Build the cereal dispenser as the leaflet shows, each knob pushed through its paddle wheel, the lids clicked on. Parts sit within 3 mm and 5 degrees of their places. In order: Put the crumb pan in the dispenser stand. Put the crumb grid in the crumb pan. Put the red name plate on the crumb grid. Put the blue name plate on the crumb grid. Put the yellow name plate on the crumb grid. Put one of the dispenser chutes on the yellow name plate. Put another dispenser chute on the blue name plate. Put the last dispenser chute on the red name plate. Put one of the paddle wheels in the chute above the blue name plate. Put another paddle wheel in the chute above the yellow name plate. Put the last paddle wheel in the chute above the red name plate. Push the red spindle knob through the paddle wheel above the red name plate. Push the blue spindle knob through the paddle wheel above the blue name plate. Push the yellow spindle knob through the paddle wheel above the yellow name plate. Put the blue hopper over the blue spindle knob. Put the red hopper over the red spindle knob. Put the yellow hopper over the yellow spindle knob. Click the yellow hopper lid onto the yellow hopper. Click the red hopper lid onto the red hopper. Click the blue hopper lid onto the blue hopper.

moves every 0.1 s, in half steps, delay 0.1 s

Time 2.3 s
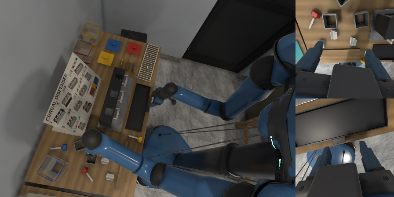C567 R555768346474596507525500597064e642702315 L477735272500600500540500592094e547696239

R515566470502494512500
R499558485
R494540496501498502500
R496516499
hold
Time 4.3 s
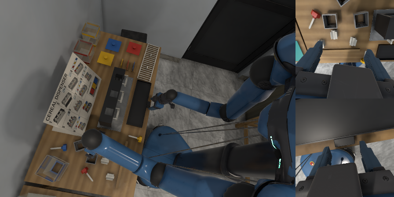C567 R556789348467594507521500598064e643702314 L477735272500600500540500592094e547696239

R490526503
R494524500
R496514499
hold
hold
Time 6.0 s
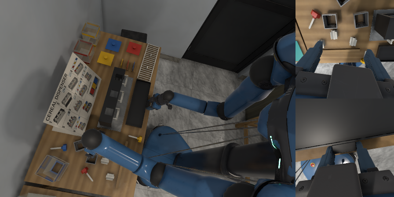C567 R552787347467594507520500598049e641702315 L477735272500600500540500592094e547696239

hold
hold
R500498500
hold
hold
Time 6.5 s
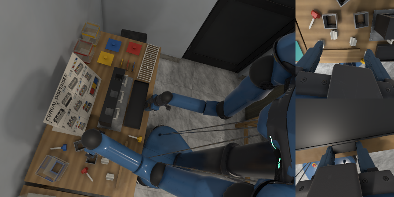C567 R549786344466594507519500598049e640702317 L477735272500600500540500592094e547696239

hold
R496502501
R488504502
R470504505500498500500
R452506509
R444506510
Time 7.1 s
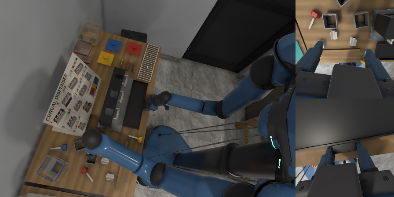C567 R546787345466594507519500598049e637703318 L477735272500600500540500592094e547696239

R444506510
R444506510
R446504509
R447504511
R447504511
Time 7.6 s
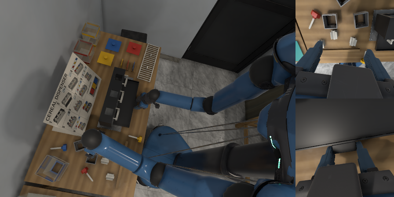C567 R529789348467594507519500598049e618704324 L477735272500600500540500592094e547696239

R452504509
R458502507
R466500507
R472500505
R480506502
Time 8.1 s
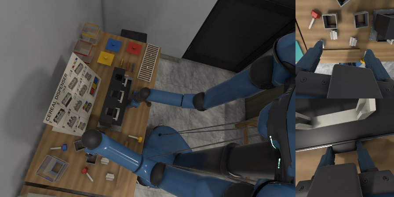C567 R517791351467594507518500598049e606702327 L477735272500600500540500592094e547696239

R484510503
R492506502
hold
hold
R500500500500500500540
R500500500500500500540
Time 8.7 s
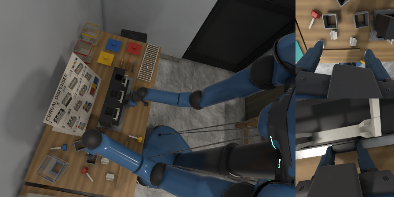C567 R514792351467594506519500598049e603701328 L477735272500600500540500592094e547696239

R500500500500500500540
R500500500500500500540
R500500500501500502540
R500500500501500502531
hold
hold
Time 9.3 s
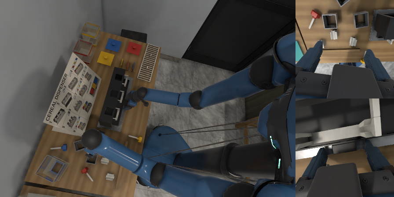C567 R514793351466594507519500598090e603701328 L477735272500600500540500592094e547696239

R502494499
R510470499
R522448497
R533452504
R540466514501500504500
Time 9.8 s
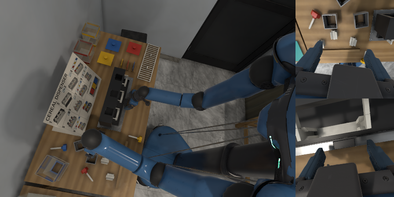C567 R516786351466594507519500598094e609703326 L477735272500600500540500592094e547696239

R557482532501502508500
R574494547501502510500
R587498556502502514500
R596496561503502516500
R598496563504502513500
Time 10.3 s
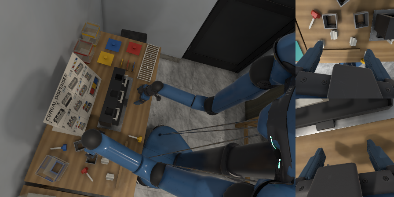C567 R534781361458591508520501598094e626704321 L477735272500600500540500592094e547696239

R594496558504502513500
R576498547504502511500
R553498535502502508500
R527500519
hold
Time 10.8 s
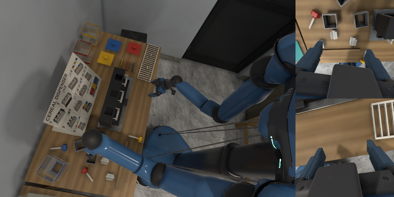C567 R556780375448585510521501598094e634703310 L477734272500600500540500592094e547696239

R501500502502500499500
hold
hold
hold
B503499500
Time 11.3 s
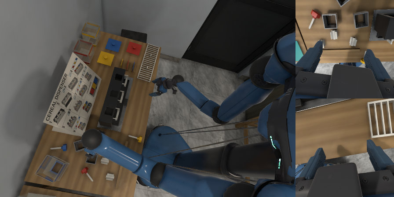C567 R557780376448585511521500598094e634703310 L477735272500600500540500592094e547696239

B509496500
B516493499
B521490499
B526488499
B530487499
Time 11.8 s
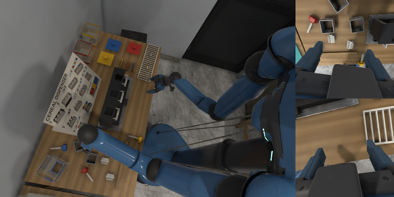C567 R551780383448585512521500598094e627703317 L470735280500600500541500591094e540696247

B533486499
B535485499
B535484498
B534485498
B532486499
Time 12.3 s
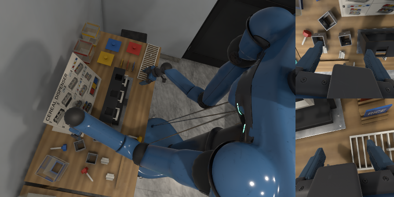C567 R537780399448585512522500598094e613703332 L456735296500600500541500591094e526696263

B530487499
R501498497 B525488499
B520491499
B515494500
B509496500
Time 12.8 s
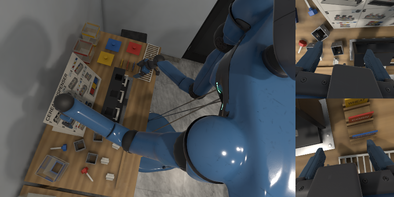C567 R528780410448585512522500598094e605703342 L447735307500600500541500591094e518696272

hold
hold
hold
hold
hold
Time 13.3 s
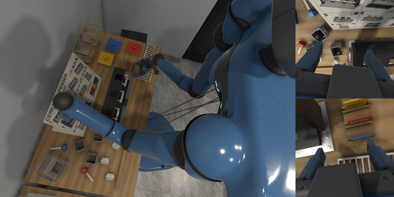C567 R528780410448585512522500598094e604703344 L447734308500600500541500591094e516696274

hold
R519502525492490496500
R543502547486484496500
R566496558490490501500
R586494560497498505500
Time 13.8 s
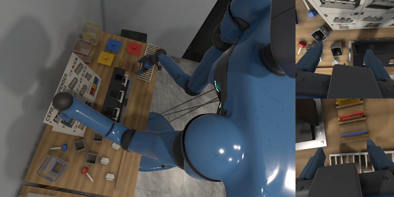C567 R536780419448585502515506599094e598704348 L446735308500600500541500591094e516696274

R598494553501504510500
R602496546505508515500
R602498539510510518500
R598500534512512517500
R575506528511510513500
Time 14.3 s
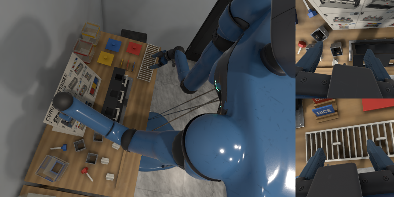C567 R564779431436576512521503598094e594704351 L446735308500600500541500591094e516696274

R546514523508508510500
R515524518504506507500
R494528515
R491518505
hold
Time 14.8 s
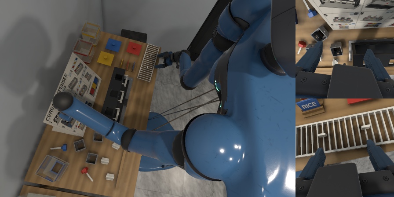C567 R568784435433572517525501597094e594704356 L446735308500600500541500591094e516696274

hold
hold
hold
R489512504
R477524506
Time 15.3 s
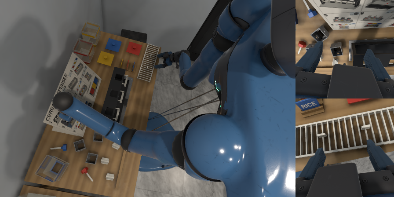C567 R568785435433572517525500597094e594704356 L446735308500600500541500591094e516696274

R475526506501502502500
R479522505
R480518505502500499500
R484518503
R491512503
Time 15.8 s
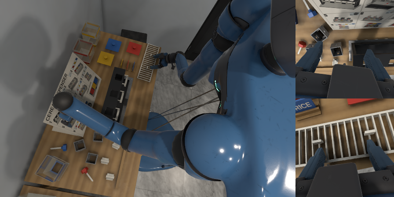C567 R561791437433572518526500597094e595704360 L446735308500600500541500591094e516696274

hold
R500498500
hold
R502500499500500500460
R500500500500500500460
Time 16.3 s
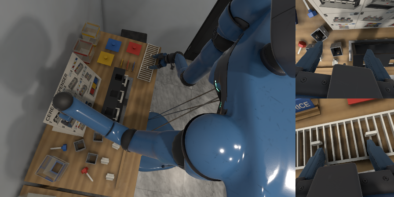C567 R561792437433572518526500597094e595704361 L446735308500600500541500591094e516696274

R500498500500500500460
R500498500500500500460
R500494500500500500490
R500470500500500500490
R500450500500500500490
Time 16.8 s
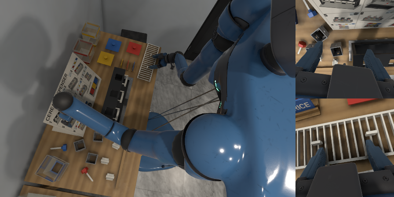C567 R561791437433572518526500597090e595704361 L446735308500600500541500591094e516696274

R501462497
R499486498
hold
hold
hold
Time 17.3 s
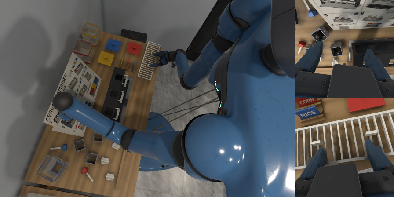C567 R561785437433572518526500597090e594704356 L446735308500600500541500591094e516696274

hold
hold
R477468495499492496500
R451438493497486491500
R435418490496482487500
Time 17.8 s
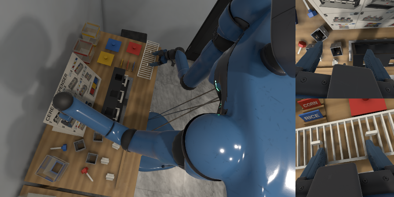C567 R555778437435575514521500598090e594704354 L447735308500600500541500591094e516696274

R426408487493478485500
R423406486495478485500
R424406481495480485500
R423414465495484485500
R423424448497492486500
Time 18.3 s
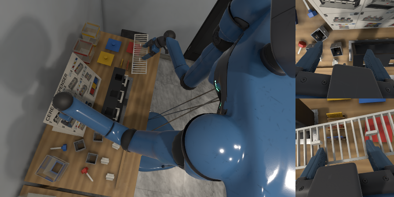C567 R537755432446584500504502600090e594704356 L446735308500600500541500591094e516696274

R426440426498502488500
R433456409497510491500
R443472395497516492500
R457486386498520494500
R479496381496520495500
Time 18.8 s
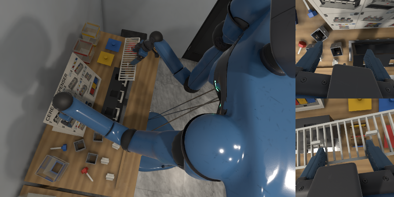C567 R517743405457590504515503599090e601704350 L446735308500600500541500591094e516696274

R501504379495518497500
R531514384494514500500
R553522389494510502500
R567532397496506506500
R570540407496502508500
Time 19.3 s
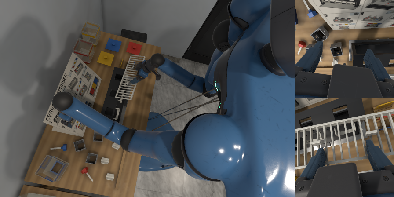C567 R524746376458591506527506596090e621699345 L446735308500600500541500591094e516696274

R553552421499498511500
R533562434503498514500
R515572444508496516500
R496584451511494520500
R481590456512494523500
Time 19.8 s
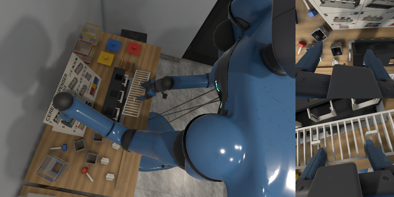C567 R534763357447584509525505597090e642691360 L447734308500600500541500591094e516696274

R468588462513494525500
R462578469511492521500
R456556483507494515500
R458534495
R475514502501500502500
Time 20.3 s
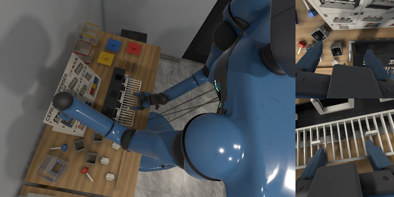C567 R523784350432572513519500598090e624698370 L446735308500600500541500591094e516696274

hold
hold
hold
R498500501502502499500
R492502501
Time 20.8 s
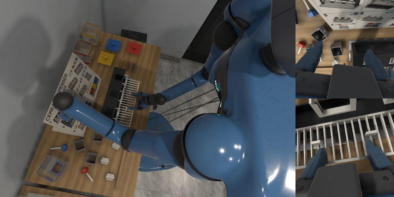C567 R522784350432572513519500598090e624698369 L446735308500600500541500591094e516696274

R472502503
R452502508
R443502513
R443500513
R444500510
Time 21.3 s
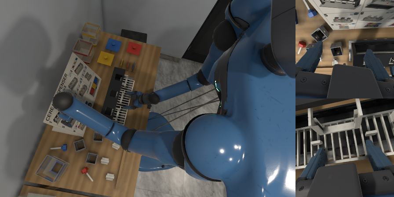C567 R510785352432572514519499598090e616701362 L446735308500600500541500591094e516696274

R453500510
R472498505
R492498501
R500498500
hold
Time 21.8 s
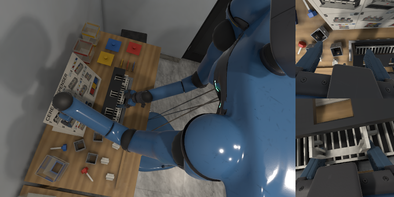C567 R503785354432572514519499598090e610703360 L446735308500600500541500591094e516696274

hold
hold
R500504500
R499508498498500501500
R499512498
R502516499
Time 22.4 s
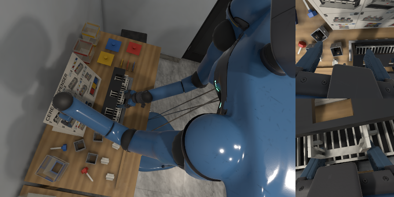C567 R503786353432572514519500598090e610703359 L446735308500600500541500591094e516696274

R502518499
R500516500
R500510500
hold
hold
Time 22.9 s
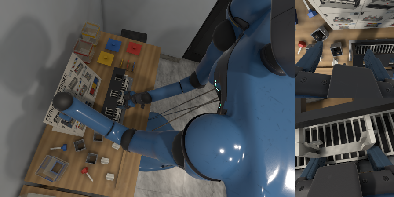C567 R503790353432572514519500598090e607703359 L446735308500600500541500591094e516696274

hold
R500500500499500498510
hold
R500502500500500500500
hold
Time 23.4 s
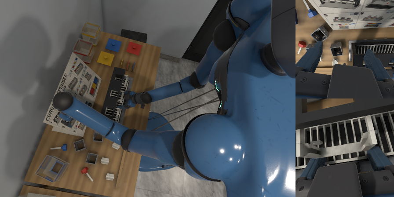C567 R503790353432572514519500598094e607703359 L446735308500600500541500591094e516696274

R500500500
hold
R514486497 L494510483501496504500
R536462494 L480530454503490509500
R552446497499502498500 L469546428504482513500
R553442507499506496500 L464554413506478517500
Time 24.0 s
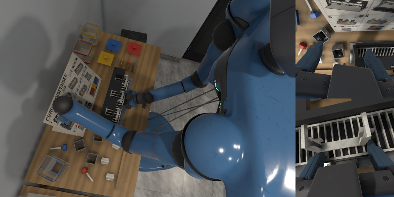C567 R508785353432572514520500598094e616701362 L443739301496600501536500593094e519698270

R537456511499506496500 L471546425505482515500
R516480505 L486522465
L496504493
hold
hold
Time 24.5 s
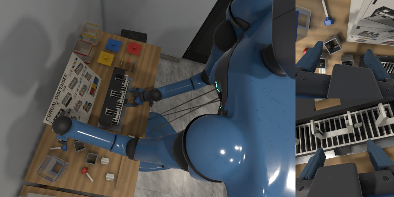C567 R515778354434574515523500597094e623699364 L438747289488599504527500596094e522699266

L500500500
R504494505499502498460 L499502496501498502500
R525468536495512491460 L490514478501494504500
R546440569490526482460 L485524461503492508500
R541432592486542477500 L488518470502494506500
